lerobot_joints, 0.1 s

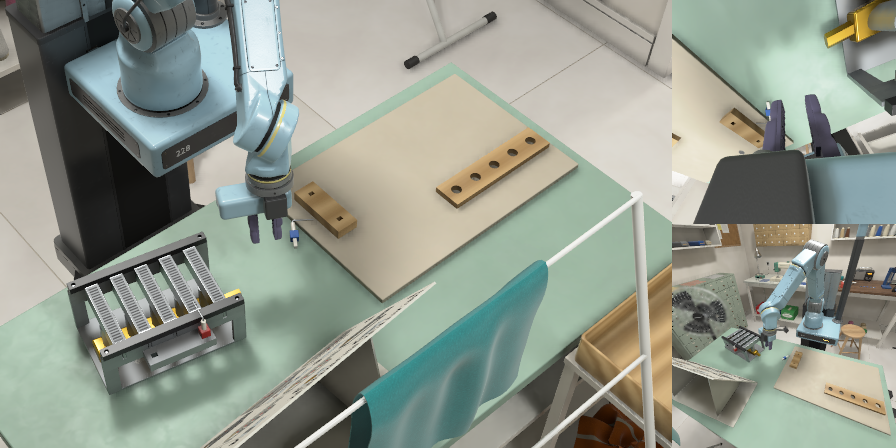R joints -6 30 -28 107 8 46 -18, 548 -132 103, 13 -6 -99, -44 -90 -1, 22. Torso joints 517. Camera 1408 -803 1369, -48 45 -75, 66 75 3
{"j1.pos": -5.8, "j2.pos": 29.7, "j3.pos": -27.7, "j4.pos": 107.0, "j5.pos": 7.8, "j6.pos": 45.9, "j7.pos": -18.1, "grip.pos": 30, "t1.pos": 516.9}

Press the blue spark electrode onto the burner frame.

{"j1.pos": -14.6, "j2.pos": 27.4, "j3.pos": -30.1, "j4.pos": 115.3, "j5.pos": 10.0, "j6.pos": 36.9, "j7.pos": -6.2, "grip.pos": 30, "t1.pos": 517.7}
